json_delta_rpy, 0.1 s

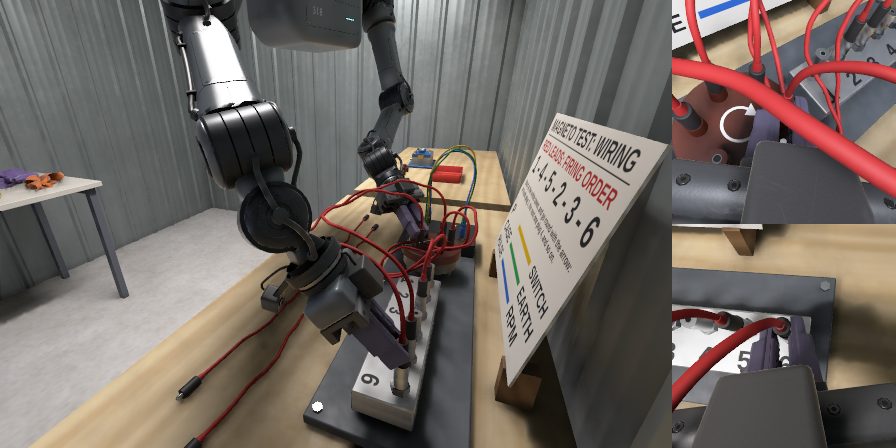R 588 -507 116, 54 33 -77, 53 -85 0, 13. L 459 -179 119, 74 -40 -53, -47 -88 0, 13. Base. Camera 722 -768 396, -59 71 -39, 77 64 -2

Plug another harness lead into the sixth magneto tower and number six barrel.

{"right": {"position": {"x": -2.0, "y": 0.5, "z": -3.0}, "grip": 0.00}, "left": {"position": {"x": -0.5, "y": 1.0, "z": -2.7}, "rotation": {"roll": 0.0, "pitch": 0.3, "yaw": 0.0}, "grip": 0.00}}
